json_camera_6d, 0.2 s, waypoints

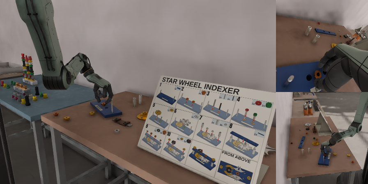R -204 47 1276, 1 96 27, 96 7 -27, 33, tips 19 30 148, 30 83 150, 9 82 150, -13 48 80. Base. Camera 442, -1 -96 -27
{"arm": {"position": [-0.204, 0.047, 1.276], "rotation": [0.277, -0.263, 0.924, 0.961, 0.069, -0.268], "gripper": 0.033, "thumb": [0.019, 0.030, 0.148], "index": [0.030, 0.083, 0.150], "middle": [0.009, 0.082, 0.150], "ring": [-0.013, 0.048, 0.080]}, "base": [0.000, 0.000, 0.000]}

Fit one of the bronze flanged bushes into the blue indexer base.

{"arm": {"position": [-0.203, 0.054, 1.278], "rotation": [0.277, -0.262, 0.925, 0.961, 0.071, -0.267], "gripper": 0.034, "thumb": [0.019, 0.030, 0.148], "index": [0.030, 0.083, 0.150], "middle": [0.009, 0.083, 0.150], "ring": [-0.013, 0.048, 0.080]}, "base": [0.000, 0.000, 0.000]}
